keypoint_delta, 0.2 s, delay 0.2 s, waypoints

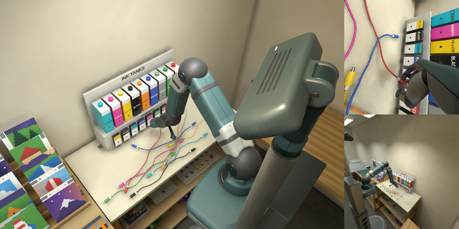R -47 1131 958, 26 81 53, -96 19 20, 0, tips 16 39 105, 19 60 107, 6 45 63. Base. Camera 1197, 0 74 68, 100 -1 0

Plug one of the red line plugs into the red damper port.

R514496522520482511524494501t505522484i504478483m500499501 B500500500
